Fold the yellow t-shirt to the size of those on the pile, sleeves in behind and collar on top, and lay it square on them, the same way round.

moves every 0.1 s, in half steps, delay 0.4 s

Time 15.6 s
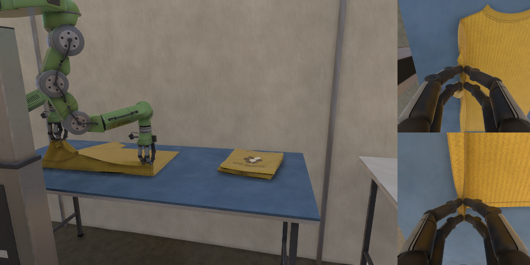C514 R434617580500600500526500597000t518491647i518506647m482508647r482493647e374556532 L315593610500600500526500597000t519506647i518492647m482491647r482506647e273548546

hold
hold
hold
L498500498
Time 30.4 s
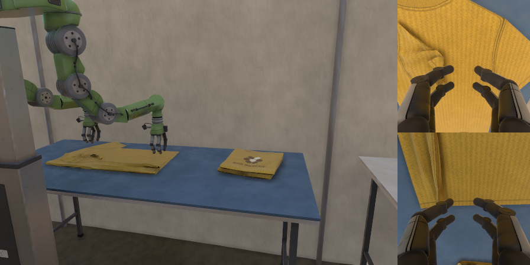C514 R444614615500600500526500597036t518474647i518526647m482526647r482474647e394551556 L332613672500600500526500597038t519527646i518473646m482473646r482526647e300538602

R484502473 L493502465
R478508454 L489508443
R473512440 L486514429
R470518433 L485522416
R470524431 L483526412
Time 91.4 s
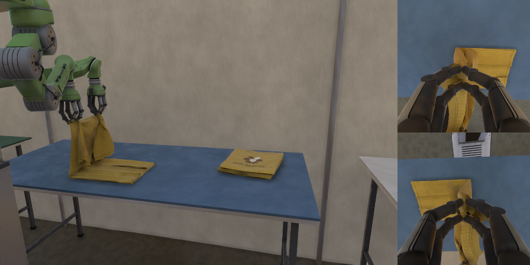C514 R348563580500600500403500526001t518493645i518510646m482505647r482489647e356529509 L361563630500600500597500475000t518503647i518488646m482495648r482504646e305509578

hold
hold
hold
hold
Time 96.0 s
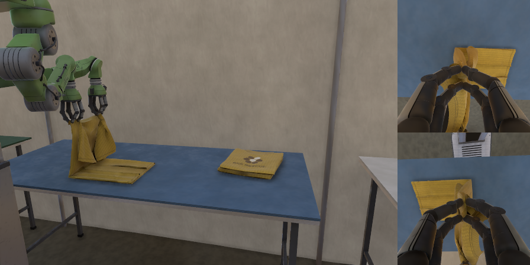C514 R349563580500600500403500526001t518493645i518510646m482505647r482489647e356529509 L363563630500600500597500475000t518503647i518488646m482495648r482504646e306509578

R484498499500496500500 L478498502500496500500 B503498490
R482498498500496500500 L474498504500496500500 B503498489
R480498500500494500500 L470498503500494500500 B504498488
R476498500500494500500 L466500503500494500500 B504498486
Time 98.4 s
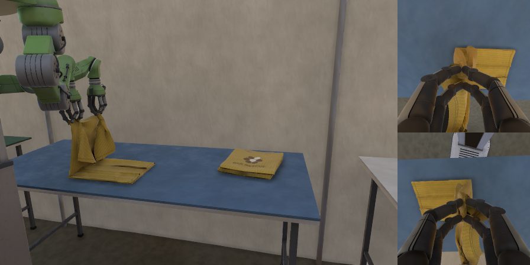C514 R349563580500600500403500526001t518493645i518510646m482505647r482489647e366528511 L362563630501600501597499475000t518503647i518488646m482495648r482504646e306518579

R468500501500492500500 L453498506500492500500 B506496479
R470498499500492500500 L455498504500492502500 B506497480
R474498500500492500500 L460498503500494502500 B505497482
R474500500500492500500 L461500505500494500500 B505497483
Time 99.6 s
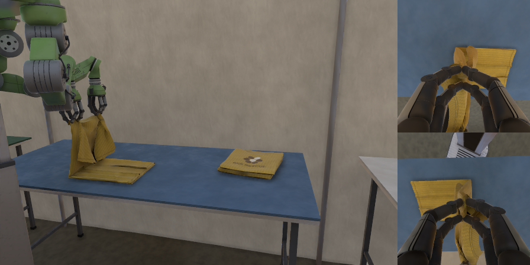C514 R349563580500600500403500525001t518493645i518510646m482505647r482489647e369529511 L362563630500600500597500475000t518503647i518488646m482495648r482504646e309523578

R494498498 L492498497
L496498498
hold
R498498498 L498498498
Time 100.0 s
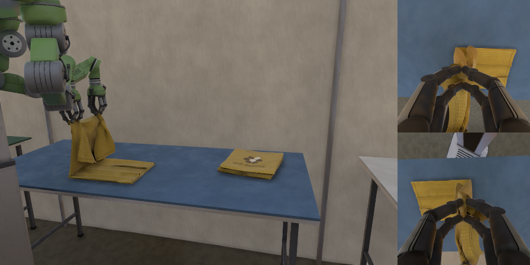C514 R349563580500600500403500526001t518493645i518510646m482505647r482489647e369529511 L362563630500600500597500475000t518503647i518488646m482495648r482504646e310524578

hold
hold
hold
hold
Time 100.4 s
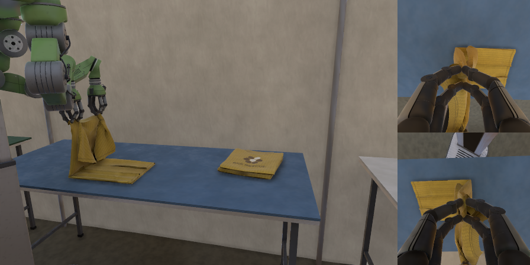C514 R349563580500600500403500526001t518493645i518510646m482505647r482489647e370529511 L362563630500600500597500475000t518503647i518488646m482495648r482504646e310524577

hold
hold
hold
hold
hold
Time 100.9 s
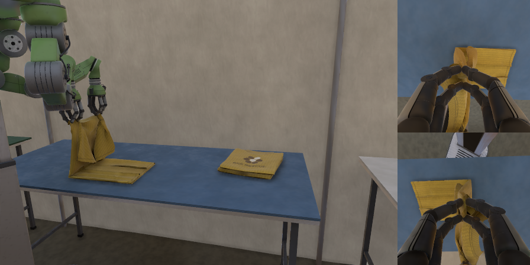C514 R349563580500600500403500526001t518493645i518510646m482505647r482489647e370529511 L362563630500600500597500475000t518503647i518488646m482495648r482504646e310524578

hold
R506500495 L507500489
R515502491 L514502481500502500500
R517504487e503500492 L516504475e504514498
R517508485 L514506473
R517512485 L514510473
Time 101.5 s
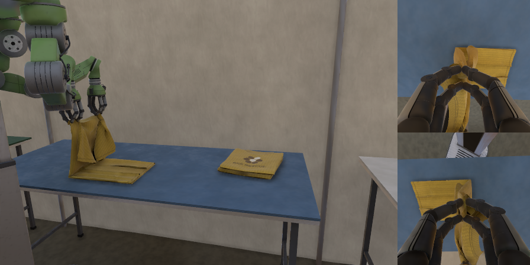C514 R349563580500600500403500526001t518493645i518510646m482505647r482489647e370529511 L362563630500600500597500475000t518503647i518488646m482495648r482504646e310524578

R517516487 L514514475
R519524488 L518522479
R525528488 L521526484
R529530488e506516480 L527532486e504510500
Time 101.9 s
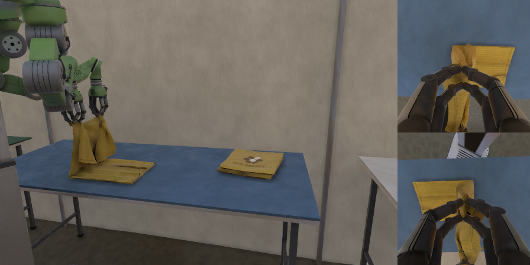C514 R352564578500600500403500526001t518493645i518510646m482505647r482489647e371530509 L365565626500600500597500474000t518503647i518488646m482495648r482504646e310526577

R531534489 L531534489
R531536489e504508478 L531534489
R531536489 L531534489
R531534491 L533534489
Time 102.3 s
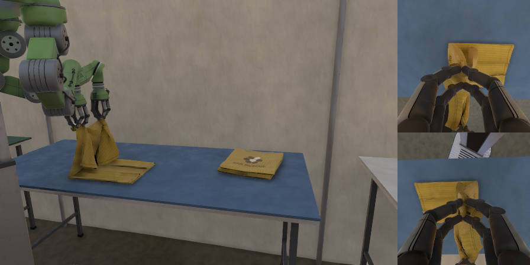C514 R357569576500600500403500526001t518493645i518510646m482505647r482489647e372533505 L369569621500600500597500474000t518503647i518488646m482495648r482504646e311530576

R533534491 L535536491
R535536491 L535536493
R535536489e500508482 L535534493
R531532491 L531530493
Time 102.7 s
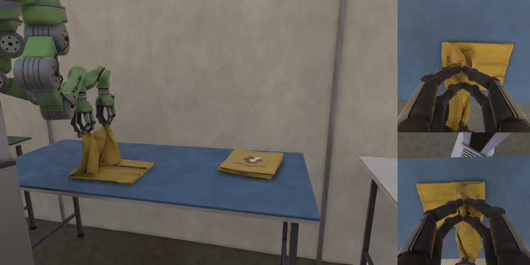C514 R364577574500600500403500526001t518493645i518510646m482505647r482489647e373536501 L376577620499600500597500474000t518503647i518488646m482495648r482504646e315532577

R525526492 L525526494
R514514495 L514514497
R504504496
hold
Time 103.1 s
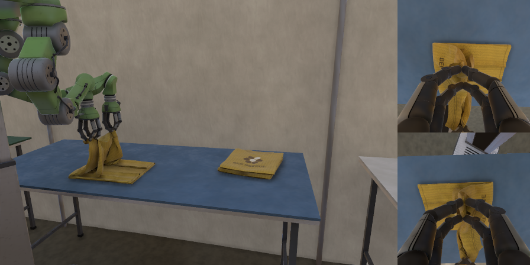C514 R372585572500600500403500526001t518493645i518510646m482505647r482489647e373539497 L384585618499600500597500474000t518503647i518488646m482495648r482504646e319536579

hold
hold
hold
L500500498
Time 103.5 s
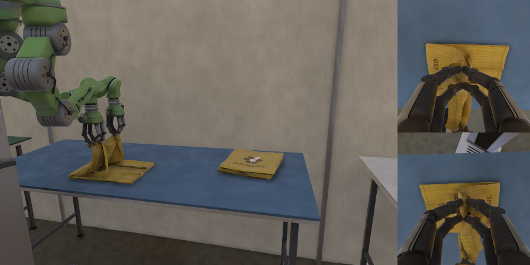C514 R375589571500600500403500526001t518493645i518510646m482505647r482489647e373540496 L388589618500600500597500474000t518503647i518488646m482495648r482504646e322538580

R500498498
L500498498
R500500498
hold
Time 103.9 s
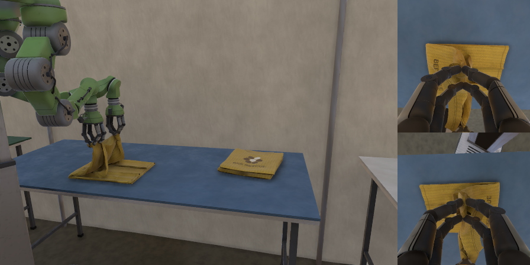C514 R375589571500600500403500526001t518493645i518510646m482505647r482489647e373540496 L388588618500600500597500474000t518503647i518488646m482495648r482504646e322538579

hold
R498498500
hold
hold
hold
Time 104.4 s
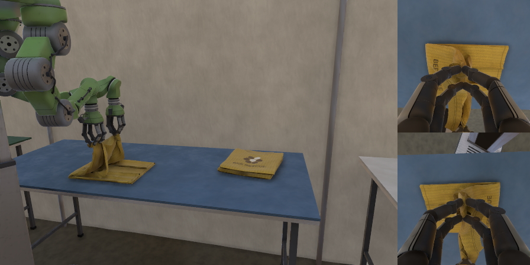C514 R376589571500600500403500526001t518493645i518510646m482505647r482489647e373540496 L388588618500600500597500474000t518503647i518488646m482495648r482504646e322538579

R506498497 L506496497
R515496493 L514494495
R523494492 L524494496
R527492490 L529494494
R531494491 L531494495
R529496490 L531494495
R525498492 L526496496
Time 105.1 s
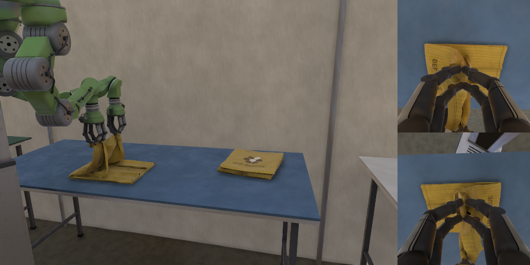C514 R377588571500600500403500526001t518493645i518510646m482505647r482489647e372540496 L390588617500600500597500474000t518503647i518488646m482495648r482504646e323537580

R519500494 L520500498
R510502495
hold
L498498498
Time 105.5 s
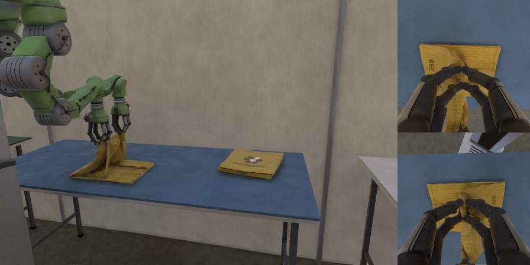C514 R384587569500600500403500526001t518493645i518510646m482505647r482489647e372539495 L396587617500600500597500474000t518503647i518488646m482495648r482504646e329536582

hold
hold
hold
hold
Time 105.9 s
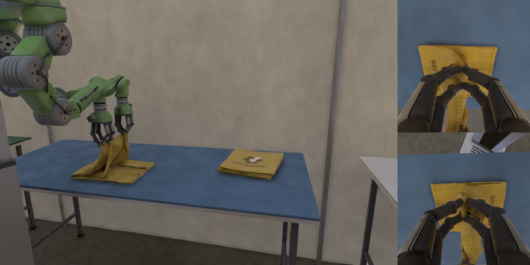C514 R387587569500600500403500526001t518493645i518510646m482505647r482489647e371539494 L399587616500600500597500474000t518503647i518488646m482495648r482504646e331536582

hold
R502506498 L504506500
R508516497 L510516499
R516526495 L518526498
R521532494 L520534498
R525536494 L524538498
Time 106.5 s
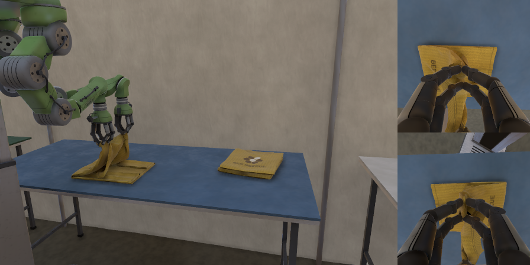C514 R387587569500600500403500526001t518493645i518510646m482505647r482489647e371539495 L399587616500600500597500474000t518503647i518488646m482495648r482504646e331536582

R525542492 L526540498
R525544492 L526542496
R525546492 L524544496
R525546492 L524546496
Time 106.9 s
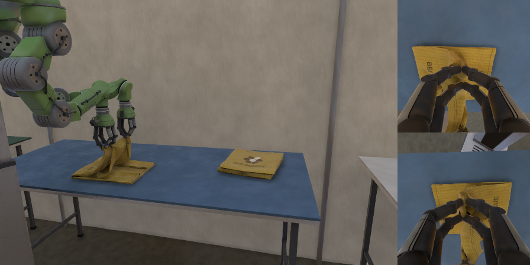C514 R390593568500600500403500526001t518493645i518510646m482505647r482489647e371541494 L403593616500600500597500474000t518503647i518488646m482495648r482504646e334537583

R525548490 L526548496
R525548492 L526548496
R525546492 L524546496
R525544492 L524544496
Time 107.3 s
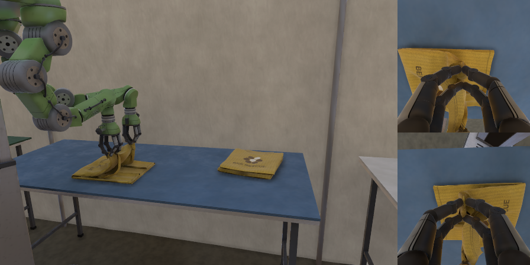C514 R396602567500600500403500525001t518493645i518510646m482505647r482489647e370544494 L409602616499600500597501474000t518503647i518488646m482495648r482504646e339538584

R523544492 L524542496
R519540492 L520538496
R519536492 L518536496
R515530493 L516530495
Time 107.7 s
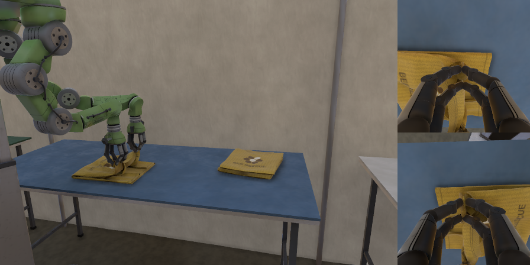C514 R402613565499600500403500526001t518493645i518510646m482505647r482489647e370547495 L415613615499600500597501474000t518503647i518488646m482495648r482504646e345538586

R512524495 L512524495
R508518497 L508516497
R504512496 L504510498
R502506498 L500504498
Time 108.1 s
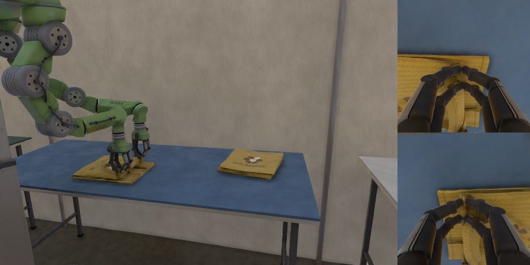C514 R407622564499600500403500525001t518493645i518510646m482505647r482489647e370550497 L420622615499600500597501474000t518503647i518488646m482495648r482504646e352535587

hold
L498500500
hold
L498498500
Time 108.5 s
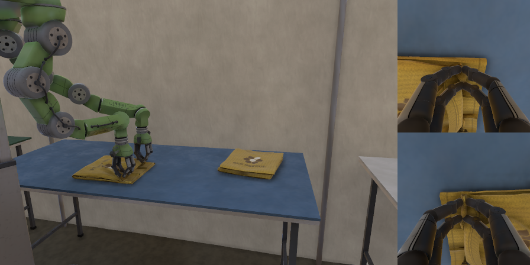C514 R409626563500600500403500526001t518493645i518510646m482505647r482489647e371551497 L423626614500600500597500474000t518503647i518488646m482495648r482504646e356533588

hold
Rt500524485i500463476m500463473r500538475 Li500537477m500540470r500465474
Rt500511493i500477487m500478485r500525486 Lt500488491i500523487m500525483r500479486
Rt500485500i500507498m500510498r500494498 Lt500516500i500494499m500491498r500512499
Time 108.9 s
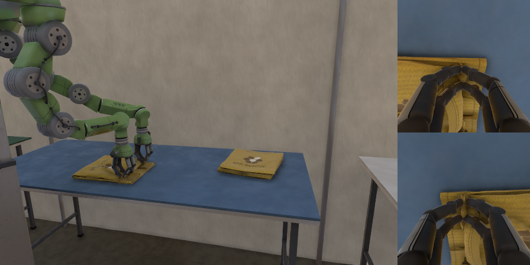C514 R409627563500600500403500526001t518493645i518510646m482505647r482489647e371551498 L423626614500600500597500474000t518503647i518488646m482495648r482504646e357533588

Rt500469501i500529500m500534500r500471500 Lt500532501i500472501m500466499r500535501
Rt500467502i500535502m500539501r500465501 Lt500539501i500465502m500463501r500535502
Rt500476500i500528501m500538500r500472501 Lt500526500i500473502m500471501r500528501
Rt500491500i500512500m500526497r500489500 Lt500510499i500489500m500483499
Rt500499500i500503500m500517497 Lm500489498
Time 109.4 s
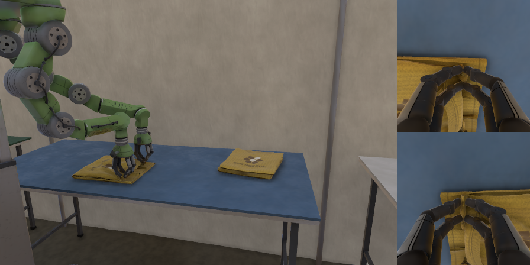C514 R409627563500600500403500526011t518485645i518512644m482508645r482489645e371551498 L423626614500600500597500474006t518510646i518489644m482492646r482508645e357533588

Ri500499500m500509498
Rm500503500
Rm500498501
Rm500495501 Lm500499500
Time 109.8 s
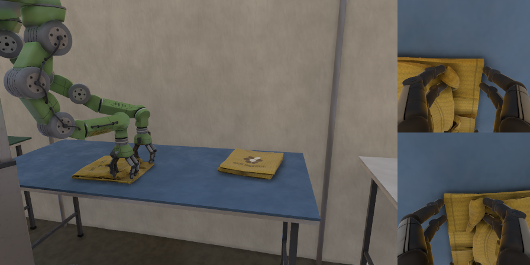C514 R409627563500600500403500526071t518456646i518543646m482550645r482457647e371551498 L423626614500600500597500474069t518542647i518457647m482458647r482541647e357533588

Rm500493501 Lm500501501
Rm500492502 Lm500502501
Rm500492501 Lm500502501
R496498500m500494501 Lm500502501
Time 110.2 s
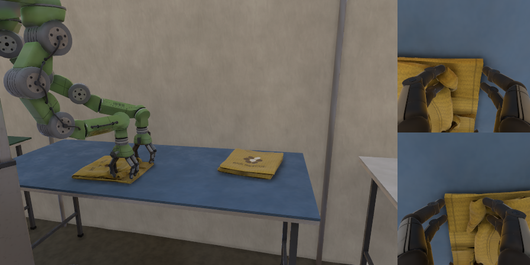C514 R409627563500600500403500526069t518458647i518543646m482554645r482458647e371551498 L423626614500600500597500474069t518542647i518457647m482453646r482542647e357533588

R496496500 L496498500m500502500
R496496500 L496496500m500502500
R496496500 L494496501
R494496499 L494496501m500501500
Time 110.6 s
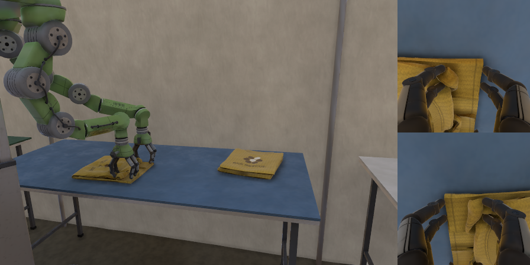C514 R409627563500600500403500526069t518458647i518542646m482545646r482458647e371551498 L423626614500600500597500474069t518542646i518457647m482455646r482542647e357533588

R494498501 L494496501
R494498501 L494496501
R494498501 L492498501
R494498499 L492498499
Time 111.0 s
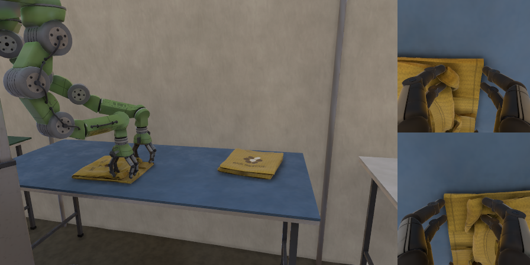C514 R409626563500600500403500526069t518458647i518542646m482543647r482458647e371551497 L422626614500600500597500474069t518542647i518457647m482457647r482542647e356533588

R494500499 L492498499
R494500501 L494500501m500499500
R494500501
L496502500
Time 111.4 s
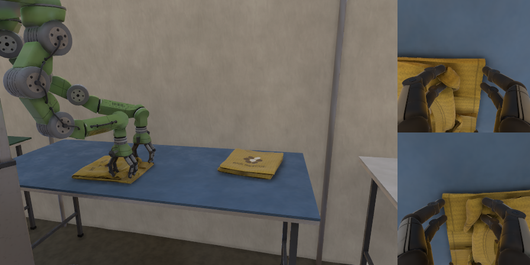C514 R408626564500600500403500526069t518458647i518542646m482542647r482458647e371551497 L421626614500600500597500474069t518542646i518457647m482458647r482542647e355534588

R496502500 L496500500
L496500500
R496502500 L496500500
L496502500
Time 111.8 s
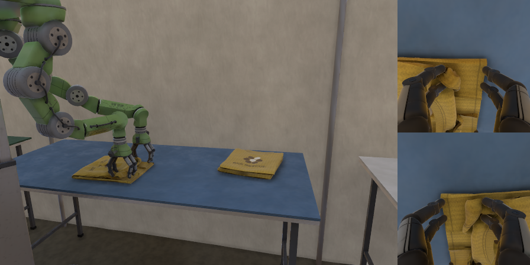C514 R407626564500600500403500526069t518458647i518542646m482542647r482458647e370551497 L421626615500600500597500474069t518542647i518457647m482458647r482542647e354535588

R498502500
L498500500
hold
Lm500498500
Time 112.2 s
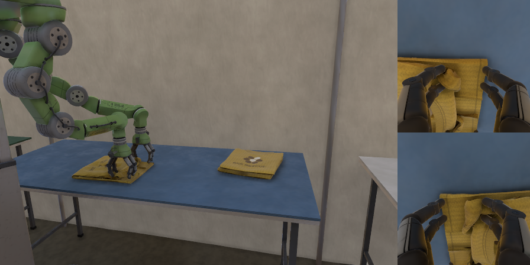C514 R407627564500600500403500526069t518458647i518542646m482542647r482458647e370551497 L420626615500600500597500474069t518542646i518457647m482458646r482542647e354535588

hold
R498496498t500503500i500497500m500497500r500503500 L498496500t500497500i500502500m500502500r500497500
R498478498t500505500i500495500m500495500r500505500e500490500 L496478498t500495500i500505500m500505500r500495500
R496460500t500505500i500495500m500495500e498484498 L494460498t500495500e484508495
R488452505t500505500i500495500m500495500r500505500e500492500 L484452501t500495500i500505500m500505500r500495500e473516492
R471454506i500496500m500496500r500505500 L469454505t500499500i500501500m500501500r500499500
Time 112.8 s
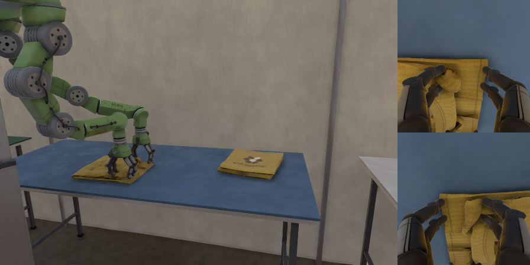C514 R407627564500600500403500526069t518458647i518542646m482542647r482458647e371551497 L420627615500600500597500474069t518542646i518457647m482458646r482542647e354535588

R445458515t500512498i500483497m500483497r500518497 L443458515t500492499i500512498m500511499r500488498
R420468521t500503499i500496499m500496499r500504499 L416468521t500499500i500503500m500502500r500498500
R409480526t500498500i500502500m500502500r500497500 L406480524t500494499i500509499m500509499r500491499
R410490524 L408492524t500502501i500497501m500498501r500503501
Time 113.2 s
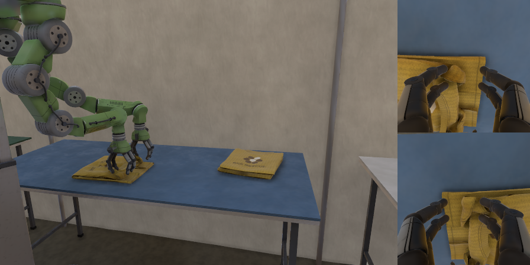C514 R406620564500600500403500526058t518463647i518537646m482537647r482462647e370549496 L419620615500600500597500474059t518537647i518462647m482462646r482538647e350537587

R412498523i500504501 L412500525i500497500
R418502523 L416504525
R418506523 L416506523m500498500r500502500
R418508521 L416510521
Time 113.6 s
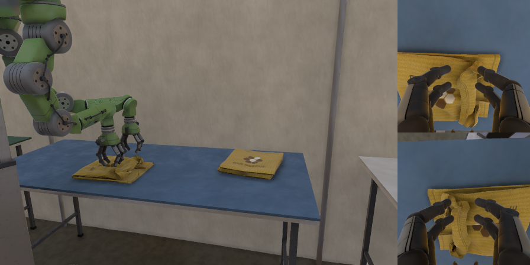C514 R391613568501600500403501525046t518468646i518530645m482530646r482470646e371548494 L404613619501600500597499474048t518532646i518468646m482468646r482531646e335543584

R422514521 L420516519
R428520520 L426522518
R443524515 L441524515
R459524511 L459522511
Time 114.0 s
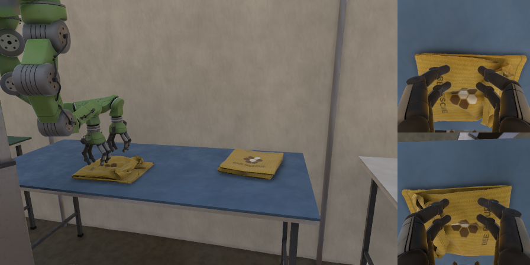C514 R373613573501600500403501526053t518466646i518534646m482534646r482466646e373549496 L386613624501600500597499474052t518534647i518466647m482466647r482534647e321547581

R479516506 L478514504
hold
hold
hold
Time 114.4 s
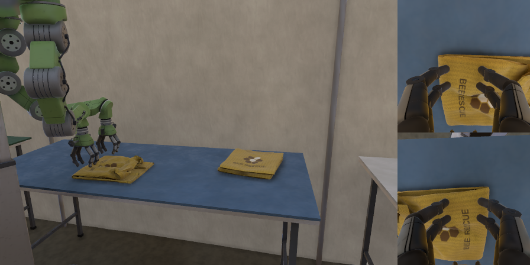C514 R358617577501600500403501526053t518466646i518534646m482534646r482465646e373551501 L371618628501600500597499474052t518534647i518466647m482466647r482534647e312550578

R498498498
hold
R496506502 L498506498
R493518509 L496518498
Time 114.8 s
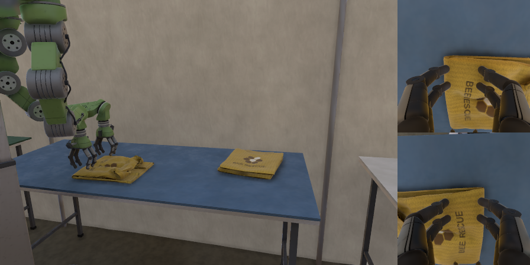C514 R356620578500600500403500526053t518466646i518534646m482534646r482465646e372552503 L368620628500600500597500474052t518534647i518466647m482466647r482534647e311550577

R493528509 L496528496
R496532504 L498530498
R498528498 L500528498
R498524498 L498526498
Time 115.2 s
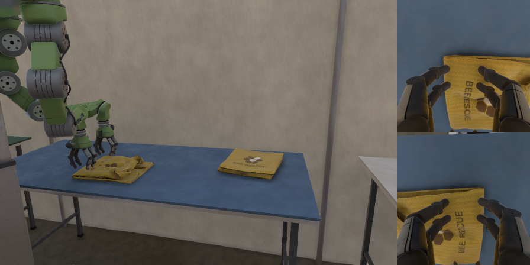C514 R355620578500600500403500526053t518466646i518534646m482534646r482465646e372552503 L368620628500600500597500474052t518534647i518466647m482466647r482534647e311550577

R500520498 L500518498
R500516498 L498514498
R500512498 L498512498
R500510498 L498510498t500501499
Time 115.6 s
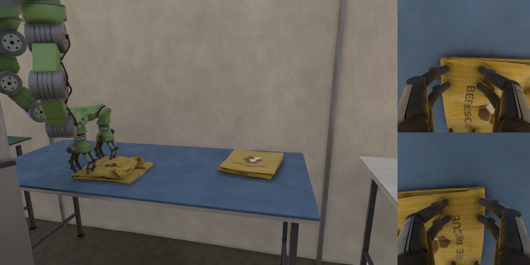C514 R355626579500600500403500526053t518466646i518534646m482534646r482465646e372553505 L368626628500600500597500474052t518534647i518466647m482466647r482534647e311552577

R500508498m500501501 L498508498
Rm500502501 Lr500501500
Ri500501501r500501501 Lt501501500
Rt500500501i500502501m500503501
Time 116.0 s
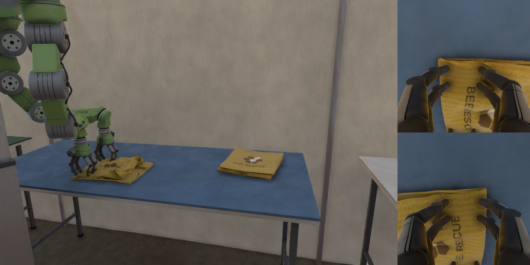C514 R354630579500600500403500526052t518466646i518534646m482533646r482465646e372554506 L368630628500600500597500474052t518534647i518466646m482466647r482534647e311552578

Lt501502501
Li500499501m500499500
Rm500503501
hold
Ri500502501 Lt500501500
Rt501499500r500500499
hold
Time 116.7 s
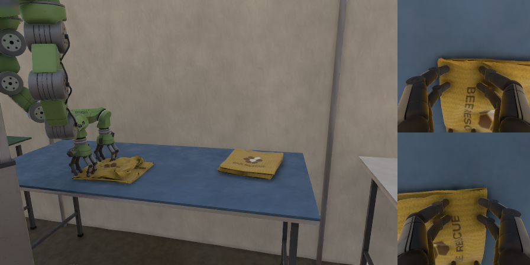C514 R355630579500600500403500526052t519466647i518534647m482534647r482466647e372554506 L368630628500600501597500474053t519534646i518466647m482465646r482534646e311552578

Rt500505500i500496500m500496500r500505500 Lt499496500i500505500m500504500r500496500
R500504496i500495500m500495500 L500506498m500505500r500495500
R502504496t500506500i500495500m500495500 L502506496t500496500i500505500
R504504496t500506500i500495500m500495500r500505500 L502504496t500496500i500505500m500505500r500495500
R506504497t500506500i500495500m500495500r500505500 L502504496t500496500i500505500m500505500r500495500
R506504497t500506500i500495500m500495500r500505500 L504506496t500496500i500505500r500495500
R506504495t500506500i500495500m500494500r500505500 L504506496t500496500i500505500m500505500r500495500
R506504495t500506500i500495500r500505500 L504504496t500496500i500505500r500495500
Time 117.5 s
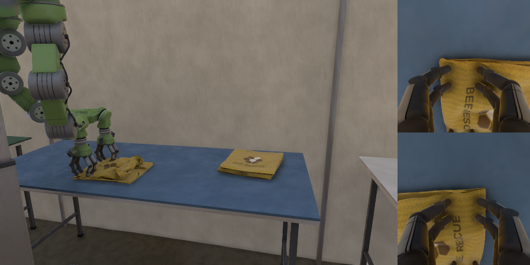C514 R355630579500600500403500526043t519471647i518530647m482530647r482469647e372554505 L368630628500600500597500474045t518530646i518469647m482469646r482531646e312552578

R506506495t500507500i500495500m500494500r500505500 L504504496t500496500i500505500m500505500r500495500
R506506495t500507500i500495500m500494500r500505500 L504506496t500496500i500505500m500505500r500495500
R506506495t500507499i500494500m500494500r500505500 L504506494t500496500i500505500r500495500
R508506495t500508499i500494500m500494500r500505500 L504504494t500496500i500505500m500505500r500495500
